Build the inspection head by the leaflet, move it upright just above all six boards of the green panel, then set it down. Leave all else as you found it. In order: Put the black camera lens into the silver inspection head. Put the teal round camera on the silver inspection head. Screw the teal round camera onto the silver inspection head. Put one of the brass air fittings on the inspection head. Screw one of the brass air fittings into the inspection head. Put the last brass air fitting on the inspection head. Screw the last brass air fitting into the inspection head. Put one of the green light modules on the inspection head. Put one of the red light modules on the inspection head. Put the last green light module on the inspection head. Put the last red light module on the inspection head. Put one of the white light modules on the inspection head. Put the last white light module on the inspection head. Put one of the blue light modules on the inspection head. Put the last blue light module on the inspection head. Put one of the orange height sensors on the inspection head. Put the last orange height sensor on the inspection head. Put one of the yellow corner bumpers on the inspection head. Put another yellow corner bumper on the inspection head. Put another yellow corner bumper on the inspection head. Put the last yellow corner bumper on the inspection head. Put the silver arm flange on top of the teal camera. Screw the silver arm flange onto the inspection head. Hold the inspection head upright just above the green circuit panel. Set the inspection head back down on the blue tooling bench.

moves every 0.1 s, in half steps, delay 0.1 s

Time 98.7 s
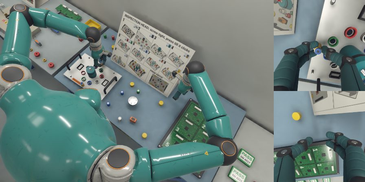C564 R557699342500600500570500571030t500476645i512523647m488523647e568641268 L450713399500600501451500413005t500512644i512490646m488488646e378635405

L500502502500616500500t500497499i500503499m500503499
L500500502500604500500t500501500i500499500m500499500
L500500502500560500500t500502500i500498500m500498500
Lt500503500i500497500m500496500
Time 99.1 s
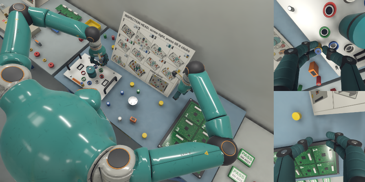C564 R557699342500600500570500571030t500476645i512523647m488523647e568641268 L449713400500600500403500477008t500514645i512489646m488488646e378635405

Lt500504500i500494500m500495500
Lt500505500i500493500m500495500
L500500500t500503500m500497500
L500500500500478502500
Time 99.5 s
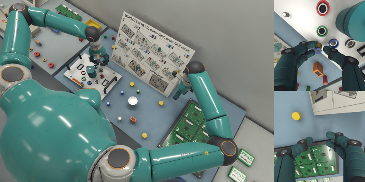C564 R557698342500600500570500571030t500476645i512523647m488523647e568641268 L449713400500600500401500485018t500518645i512484646m488483646e378635405

L500498498500434502500i500499500e504496501
L500498498500400500500
L502500498500388500500
L502502498500384500500
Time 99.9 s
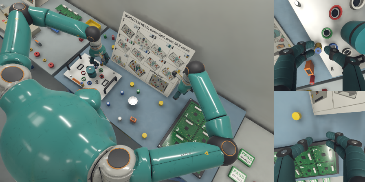C564 R557698342500600500570500571030t500476645i512523647m488523647e568641268 L449713400499600500417499445021t500519645i512481646m488481646e378634405

L502502498502384500500e502500500
L502500498502384500500
L502500498500386500500
L502502500500386500500
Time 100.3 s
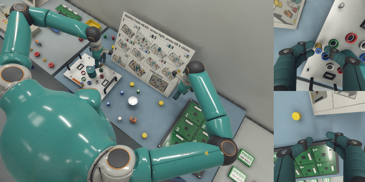C564 R557698342500600501570500571030t500476645i512523647m488523647e568641268 L450713399499600501489501401021t500519645i512481646m488481646e379635405

L502500500500386500500
L502500500500384500500e502498500
L502500502502384500500
L502500502502384500500
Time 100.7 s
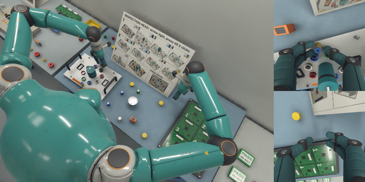C564 R557699342500600500570500571030t500476645i512523647m488523647e568641268 L450713399499600500568500427021t500519645i512481646m488481646e379636405

L500500502500386500500
L500500502500386500500
L500500502500386500500
L500502502500384500500e500500500
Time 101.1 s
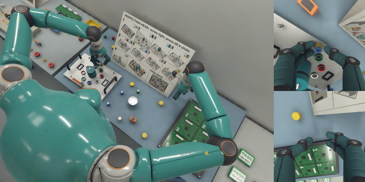C564 R557699342500600500570500571030t500476645i512523647m488523647e568641268 L450713400499600500600501504021t500519645i512481646m488481646e379637405

L499502504502384500500
L498500502502386500500
L498500500500386500500
L498500502500386500500
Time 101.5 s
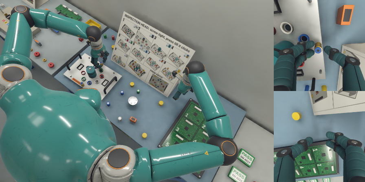C564 R557699342500600500570500571030t500476645i512523647m488523647e568641268 L450713400499600501561500579021t500519645i512481646m488481646e378637405

L498500502500386500500e500498500
L498500500500386500500
L498500500500384500500
L498500498500386500500t500496500i500505500m500504500
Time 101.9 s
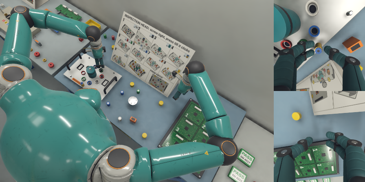C564 R557699342500600500570500571030t500476645i512523647m488523647e568641268 L450713400499600500480499598021t500519645i512481646m488481646e378638405

L498500498500386500500
L498500498500408500500t500496500i500505500m500504500
L500500500500452500500t500496500i500505500m500504500
L500500500500486500500t500496500i500505500m500504500
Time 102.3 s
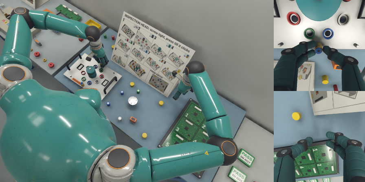C564 R557699342500600500570500571030t500476645i512523647m488523647e568641268 L449713400499600500416499554013t500516645i512485647m488485646e377639405

Lt500501500i500505500m500504500
Lt500499500i500501500m500499500
L500502500500522500500t500491496i500506497m500505498
L500508502500568500500t500481492i500512494m500512495e504494501
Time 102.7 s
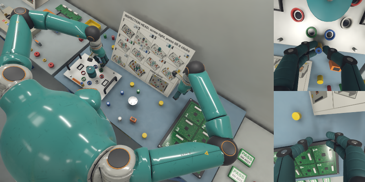C564 R557699342500600500570500571030t500476645i512523647m488523647e568641268 L449713400500600500412499548011t500516646i512488647m488487647e377640405

L502508502500602500500t500480490i500515493m500514494e506494501
L504506501500612500500t500479490i500516493m500515494e506496501
L504506501500614500500t500479489m500516493
L504506499498616500500i500516493
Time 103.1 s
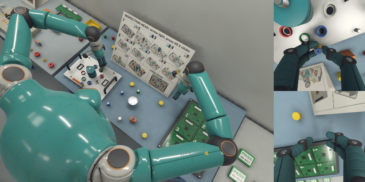C564 R557699342500600500570500571030t500476645i512523647m488523647e568641268 L449714400499600501459499591006t500512645i512490646m488489646e377638405

L504506499500618500500
L504506499500616500500
L503506496500616500500e508494501
L503506496500616500500
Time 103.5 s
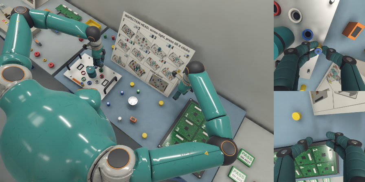C564 R557699342500600500570500571030t500476645i512523647m488523647e568641268 L450714401500600501543500590005t500512644i512490646m488489646e378638405

L503506496500616500500
L503506496498616500500
L501506496498616502500
L501506496500616500500
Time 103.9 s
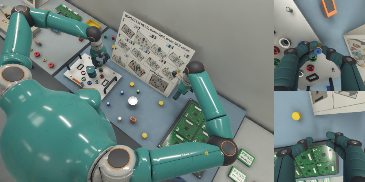C564 R557699342500600500570500571030t500476645i512523647m488523647e568641268 L450714400499600500597500526005t500512644i512490646m488489646e379637405

L499506496500616500500e502494500
L499506496500616500500
L499506496498616500500
L496506497498616500500
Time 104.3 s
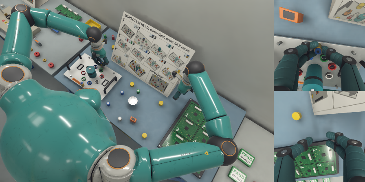C564 R557699342500600500570500571030t500476645i512523647m488523647e568641268 L451714400499600501582501443005t500512644i512490646m488489646e379636405

L496506497498616500500
L496506499500616500500e500494500
L496506499500614500500
L498506500498614500500
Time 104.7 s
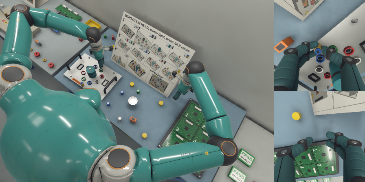C564 R557699342500600500570500571030t500476645i512523647m488523647e568641268 L450714399499600501509501400005t500512644i512490646m488489646e379635405

L498506502498616500500
L498506502500616500500
L498504502500616500500t500489495i500509496m500509496e502494500
L500500502498616502500t500499500i500501500m500501500
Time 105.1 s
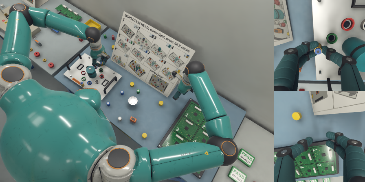C564 R557699342500600500570500571030t500476645i512523647m488523647e568641268 L449714399500600501431500428005t500512644i512490646m488489646e378635405

L500500502498594502500t500501500i500499500m500499500
L500500502500550500500t500502500i500497500m500497500
L500500500t500503500i500496500m500496500
hold
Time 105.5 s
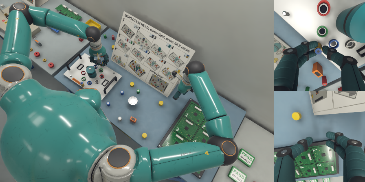C564 R557699342500600500570500571030t500476645i512523647m488523647e568641268 L449714400499600500401499485010t500515645i512488646m488487646e379634405

Li500497500m500497500
Lt500501500i500497500
L500500500500474500500t500502500i500497500
L500500498500428500500t500502500
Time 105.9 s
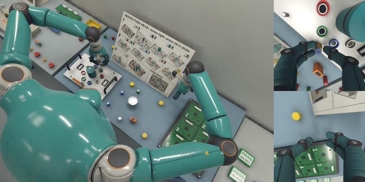C564 R557698342500600500570500571030t500476645i512523647m488523647e568641268 L449714400499600500402499483016t500517645i512484646m488483646e379634405

L500500498500396500500t500502500i500498500m500499500e502498498
L500500498500386500500
L502500498500384500500
L502504498500384500500
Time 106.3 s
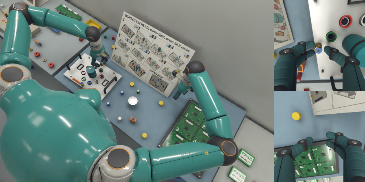C564 R557698342500600501570500571030t500476645i512523647m488523647e568641268 L450713399499600500441500419020t500519645i512482646m488482646e379634405

L504500499502384500500
L502498498500384500500e504498501
L502500500500384500500
L502500502502384500500
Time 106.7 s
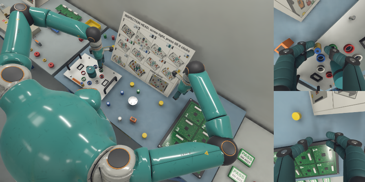C564 R557699342500600500570500571030t500476645i512523647m488523647e568641268 L450713399499600500524500403020t500519645i512481646m488482646e379635405

L502500500500386500500
L502500500500384500500
L502500502500384500500
L502500502502384500500e502498500
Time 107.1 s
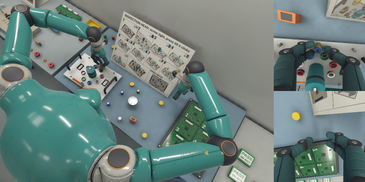C564 R557699342500600500570500571030t500476645i512523647m488523647e568641268 L451713399499600500590501456020t500519645i512481646m488482646e379636405

L499502504502384502500t500496500i500504500m500503500
L500500502500384500500
L500500502500412500500t500496500i500504500m500503500
L500500502500458500500t500496500i500504500m500503500
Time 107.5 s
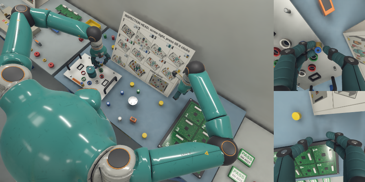C564 R557699342500600500570500571030t500476645i512523647m488523647e568641268 L451713400499600500593501538015t500516645i512484646m488484646e379637405

Lt500496500i500504500m500503500
Lt500501500i500499500m500503500
L500500500500500500500i500499500m500504501
hold
Lt500497499i500503499m500501499
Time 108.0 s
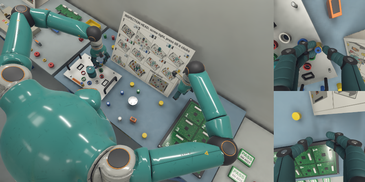C564 R557699342500600500570500571030t500476645i512523647m488523647e568641268 L451713400499600500588501547012t500515645i512485647m488488647e379637405

L500502500500526500500t500490497i500508497m500505497
L500508500500574500500t500489496i500509497m500506497
L500508498500606500500t500489495i500510496m500508496e504496501
L498508498500616500500t500488495i500511496m500509496e504494501
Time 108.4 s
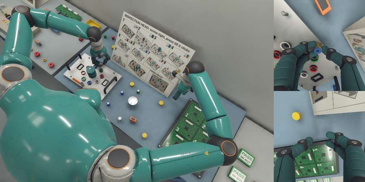C564 R557698342500600500570500571030t500476645i512523647m488523647e568641268 L451714400499600500599501513007t500512644i512486646m488489646e379637405

L498506498498618500500t500486494i500513495m500511496e502496500
L498506498498618500500t500484492i500515494m500512495
L498506500500618500500t500482491i500516493m500514494
L498506500500618500500i500517493m500515494
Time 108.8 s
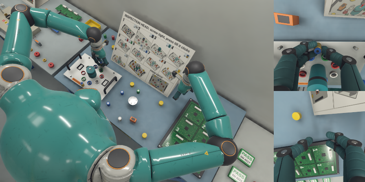C564 R557699342500600500570500571030t500476645i512523647m488523647e568641268 L450714399499600500573501432006t500511644i512487646m488489645e379636405

L498506500498618500500
L498506500498618500500e500494500
L500506500498606500500
L500506500500586500500
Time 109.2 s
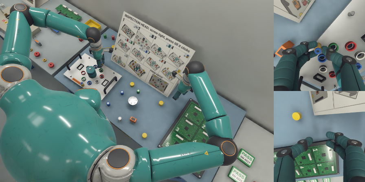C564 R557699342500600500570500571030t500476645i512523647m488523647e568641268 L450714399499600500495500400005t500511644i512487646m488490645e379635405

L502506500500570500500
L502506500498564500500
L502506500498550500500
L502506498498526500500
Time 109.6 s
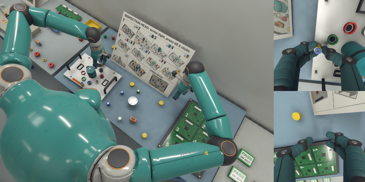C564 R557699342500600500570500571030t500476645i512523647m488523647e568641268 L449714399499600500446500416005t500512644i512488646m488491645e379635405

Lt500481490m500512495
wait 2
L502504498t500490496i500509497m500506498
L502502498t500501500i500501500m500501500
L502502498500500500500t500501500i500499500m500499500
L502502498t500502500i500498500m500497500
L502498498t500503500i500496500m500495500
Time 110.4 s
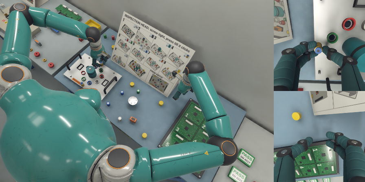C564 R557699342500600500570500571030t500476645i512523647m488523647e568641268 L449714400499600500441500419009t500514645i512486646m488491645e379635405

L502492498t500499499i500500499m500499500
L500476500500498500500t500506500i500493500m500490501
L496462510500492500500t500507501i500494501m500489501
L485468540500472500500m500489501
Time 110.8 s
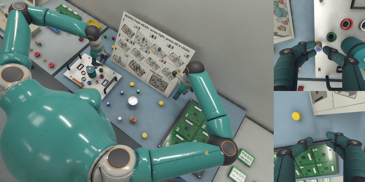C564 R557699342500600500570500571030t500476645i512523647m488523647e568641268 L449710400499600500442500419018t500518644i512481646m488484646e378633405

L476482571500452500500t500504501m500496501e475482494
L476494591500432500500e483490495
L485498601500418500500i500499500e494498499
L494500598500412500500
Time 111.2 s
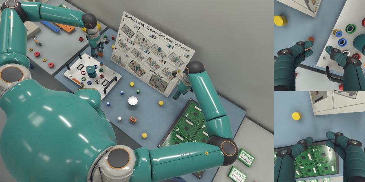C564 R557698342500600501570500571030t500476645i512523647m488523647e568641268 L445707416499600500479500402028t500523646i512478647m488477647e374630404

L504502596502410500500
L514500598502410498500
L518500600502414498500
L521504601500422500500
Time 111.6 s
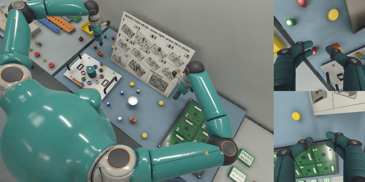C564 R557698342500600501570500571030t500476645i512523647m488523647e568641268 L446707438500600500546500411028t500523646i512478647m488477647e379632405

L524508599500432500500
L520516576502456500500
L512520549504484501500
L506514523
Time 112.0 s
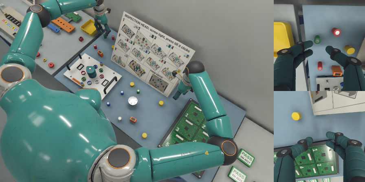C564 R557699343500600500570500571030t500476645i512523647m488523647e568641268 L450709456500600499578499438028t500523646i512478647m488477647e394637407

L503506507502500500500
hold
hold
L498510498
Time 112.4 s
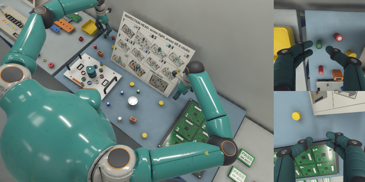C564 R557698342500600500570500571030t500476645i512523647m488523647e568641268 L450710458500600500578500438028t500523646i512478647m488477647e398639406

L499518496
L499522496
L501522496t500495500i500505500m500505500
L500518498m500506500
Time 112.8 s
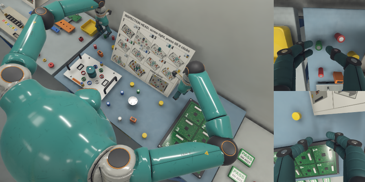C564 R557699342500600500570500571030t500476645i512523647m488523647e568641268 L450714457500600500578500438028t500523646i512478647m488477647e397640406

L500514500t500495500i500505500m500506500
Lt500495500i500505500m500506500
L500504500t500495500i500505500m500506500
Lt500495500i500506500m500506500
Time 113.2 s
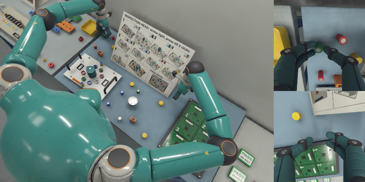C564 R557699342500600500570500571030t500476645i512523647m488523647e568641268 L450716457500600500578500438015t500516646i512484647m488485647e397642406

Lt500495500i500506500m500506500
Lt500499499i500501499m500502499
Lt500491496i500506497m500507497
L500496498t500483492i500512494m500513494
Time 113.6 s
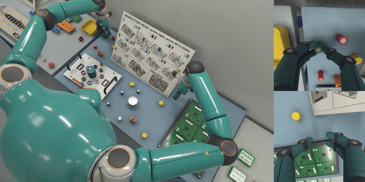C564 R557699342500600500570500571030t500476645i512523647m488523647e568641268 L450716457500600500578500438010t500515646i512487647m488488647e397642406

L501472494t500478489i500516493m500517492
L499446484500498498500
L498434451500494498500i500516493
L498438418500492500500
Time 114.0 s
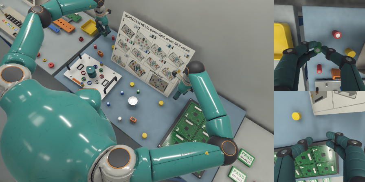C564 R557699343500600500570500571030t500476645i512523647m488523647e568641268 L450709454501600501579500439006t500512645i512488646m488489646e395638407

L497454396500490502500e444452493
L500472382500490502500
L500486378500488500500
L499498376498488500500
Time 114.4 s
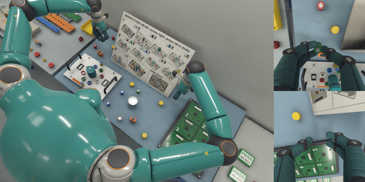C564 R557698342500600500570500571030t500476645i512523647m488523647e568641268 L450700431500600502583501445006t500512645i512488646m488489646e382628405

L498500378498490500500
L500506378498490502500
L500516382498490502500
L500526392498492500500
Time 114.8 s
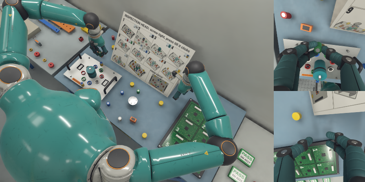C564 R557699342500600500570500571030t500476645i512523647m488523647e568641268 L450701404500600502587501452006t500512645i512488646m488489646e377626404

L499536423
L499540457e515514505
L501526482
L501508496
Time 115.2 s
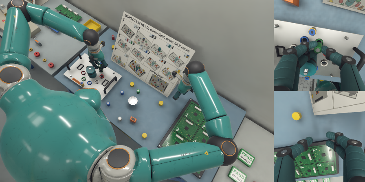C564 R557699342500600500570500571030t500476645i512523647m488523647e568641268 L450708390500600502589501454006t500511645i512488646m488489646e380629405

hold
hold
L502506500501498506500
L504512501504498511500
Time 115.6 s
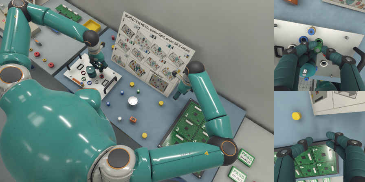C564 R557698342500600500570500571030t500476645i512523647m488523647e568641268 L450708390500600502589501454006t500511645i512488646m488489646e380630405

L504512501503500509500
L500510500
L498510502
L498510500
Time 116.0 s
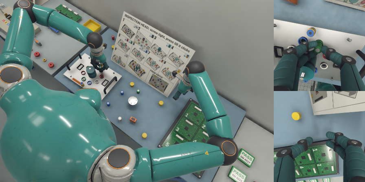C564 R557699342500600500570500571030t500476645i512523647m488523647e568641268 L451711390495600503589506454006t500511645i512488646m488489646e384631406

L500514500
L500518502t500482491i500517493
L498524502
L498526500
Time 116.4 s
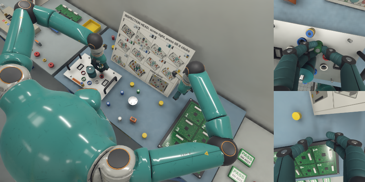C564 R557699342500600500570500571030t500476645i512523647m488523647e568641268 L451712390495600503589506454005t500511644i512488646m488489646e385632406

L498522500
hold
hold
L498510502t500491496i500508497m500508497
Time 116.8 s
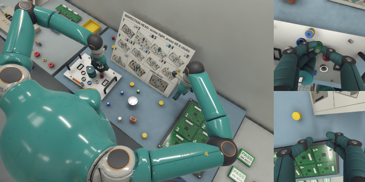C564 R557699342500600500570500571030t500476645i512523647m488523647e568641268 L451713390495600503589506454005t500511644i512488646m488489646e385633406

L500502500500500500500t500501500i500501500m500501500
L500502500t500501500i500499500m500499500
L500500500t500502500i500498500m500498500
L500498500t500503500i500496500m500496500
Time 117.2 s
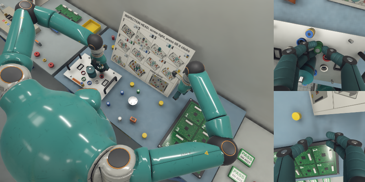C564 R557699342500600500570500571030t500476645i512523647m488523647e568641268 L451713390495600503589506454009t500513644i512486646m488488646e385633406

L500492502500498500500t500499500i500499500m500499500
L499474506500496500500t500507500i500492500m500491500
L499458518500492500500t500508501i500494500m500490500
L495462554500482498500t500508501m500492500
